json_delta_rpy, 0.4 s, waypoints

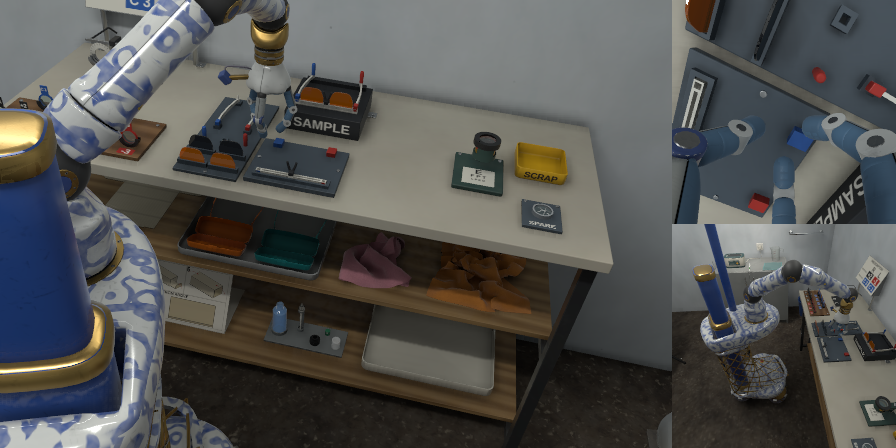R 458 -350 71, -6 2 -100, 89 -45 -6, 34, tips 0 -25 147, 21 13 147, -22 13 147. Base. Camera -744 -221 798, 75 -19 -63, -18 -98 7

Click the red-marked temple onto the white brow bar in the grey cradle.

{"arm": {"position": {"x": 77.4, "y": 29.3, "z": -14.7}, "rotation": {"roll": -1.0, "pitch": -2.4, "yaw": 3.4}, "thumb": {"thumb_x": 0.0, "thumb_y": -0.6, "thumb_z": 0.0}, "index": {"index_x": -0.1, "index_y": 0.0, "index_z": 0.0}, "middle": {"middle_x": -0.5, "middle_y": 0.1, "middle_z": -0.1}}}
